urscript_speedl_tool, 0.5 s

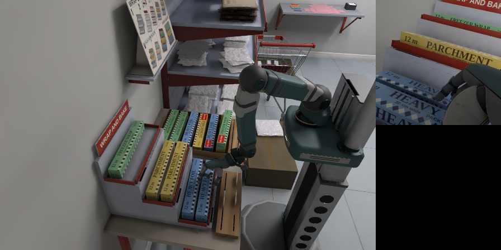R 78 916 736, -37 81 -45, -93 -32 17, 34, tips 15 13 124, 15 79 126, 7 44 73. Base. Camera 1845, 0 62 78, 100 1 0

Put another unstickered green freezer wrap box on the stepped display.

speedl(in_tool([0.009, 0.083, -0.153, -0.05, -0.20, -0.03]), a=5)
rq_move(170)
set_thumb([0.000, 0.004, 0.000])
set_index([0.000, 0.000, 0.000])
set_middle([0.000, 0.001, 0.003])
set_base([0.000, 0.000, 0.000])
